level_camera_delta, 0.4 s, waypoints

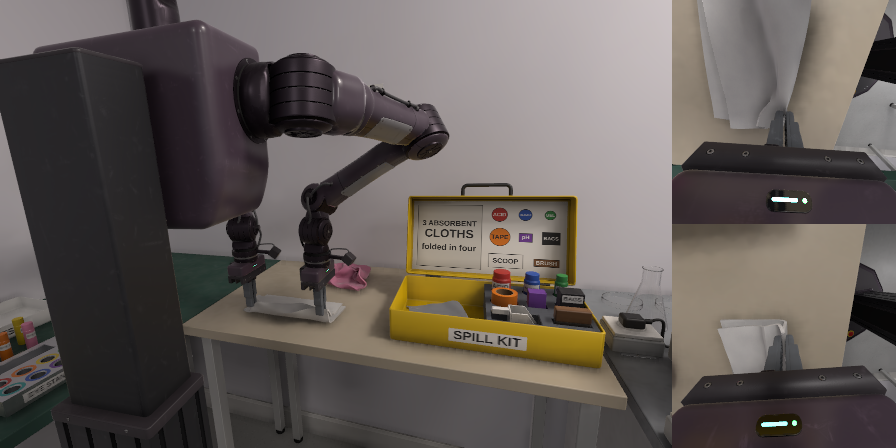R -61 412 847, 0 100 0, -35 0 -94, 4. L -257 412 920, 0 100 1, -35 1 -94, 3. Base. Camera 450, -1 22 98, 100 5 0

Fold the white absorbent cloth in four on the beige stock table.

R497510493500500500499 L497510492500500500499 B500500500
